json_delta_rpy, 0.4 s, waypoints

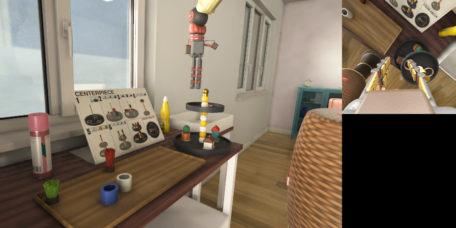R 618 -234 323, 0 0 -100, 59 -81 0, 55. Base. Camera 197 611 361, 53 -83 -19, -84 -54 4

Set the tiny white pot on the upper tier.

{"arm": {"position": {"x": 1.9, "y": 140.4, "z": -58.9}, "rotation": {"roll": 0.2, "pitch": -0.2, "yaw": -9.6}}}
